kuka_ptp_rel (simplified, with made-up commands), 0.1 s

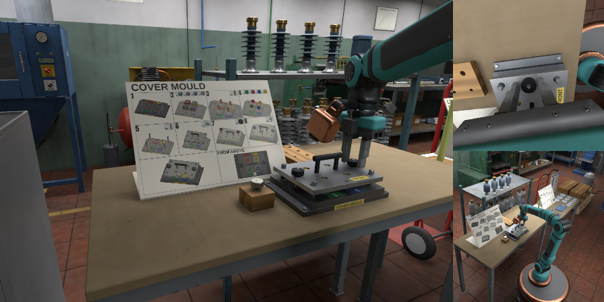R joints 36 -14 120 0 74 -116, 420 -262 76, 0 0 -100, -99 17 0, 38. Base. Camera 81 434 315, 75 -60 -30, -62 -78 1

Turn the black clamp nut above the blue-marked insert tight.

PTP_REL {A1 -0.09, A2 0.13, A3 -0.11, A4 -0.17, A5 0.35, A6 -11.71}
